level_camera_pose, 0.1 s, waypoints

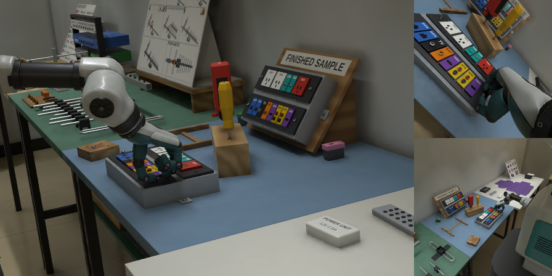R -135 413 1290, 0 100 0, 79 0 61, 6, tips 18 32 107, 18 62 108, 7 44 74, -10 41 66, -21 39 59. Base. Camera 455, -3 25 97, 99 10 0
R466603573500600500579500561006t500500500i500500500m500500500r500500500l500500500 B500500500

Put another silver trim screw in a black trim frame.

R466602573500600500579500562007t500501500i500501500
